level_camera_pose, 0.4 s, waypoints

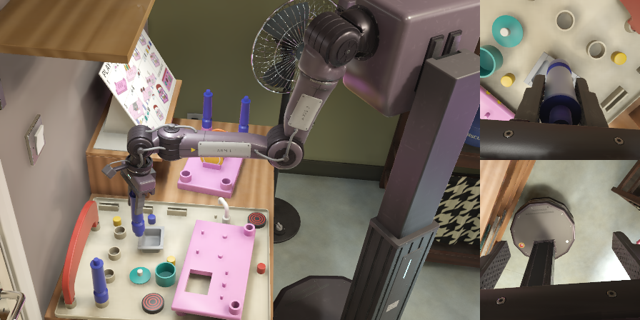R 404 775 1620, 0 100 0, 85 0 53, 110. L -209 1064 1087, -10 99 -8, -56 1 83, 31. Base. Camera 1995, 4 63 77, 100 -7 0
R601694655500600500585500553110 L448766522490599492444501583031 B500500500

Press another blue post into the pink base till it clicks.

L464762555489599495468501595020
